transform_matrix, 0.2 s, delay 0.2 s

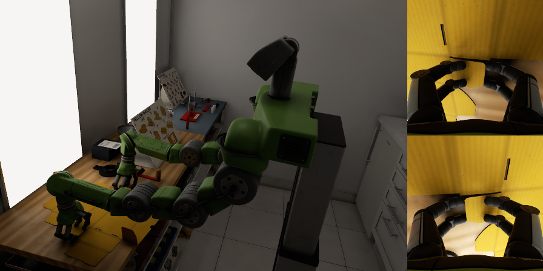R 660 -153 2, 1 18 -98, 3 98 18, 30, tips 18 -23 131, 18 23 131, -18 23 131, -18 -24 131. L 669 164 3, 0 -18 -98, 3 98 -18, 30, tips 18 24 130, 18 -23 131, -18 -23 130, -18 24 130. Base. Camera -26 885 848, 27 -87 -40, -94 -33 8
right matrix: -0.999 0.033 0.008 0.660 0.034 0.984 0.175 -0.153 -0.002 0.175 -0.985 0.002; gripper: 0.030; thumb: 0.018 -0.023 0.131; index: 0.018 0.023 0.131; middle: -0.018 0.023 0.131; ring: -0.018 -0.024 0.131
left matrix: -0.999 0.033 -0.003 0.669 0.033 0.984 -0.175 0.164 -0.003 -0.175 -0.985 0.003; gripper: 0.030; thumb: 0.018 0.024 0.130; index: 0.018 -0.023 0.131; middle: -0.018 -0.023 0.130; ring: -0.018 0.024 0.130
base: 0.000 0.000 0.000

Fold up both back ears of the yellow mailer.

right matrix: -0.999 0.033 0.007 0.662 0.034 0.984 0.178 -0.140 -0.001 0.178 -0.984 0.010; thumb: 0.018 -0.022 0.130; ring: -0.018 -0.022 0.130
left matrix: -0.999 0.032 -0.004 0.669 0.033 0.984 -0.176 0.152 -0.002 -0.176 -0.984 0.011; thumb: 0.018 0.023 0.130; ring: -0.018 0.022 0.130
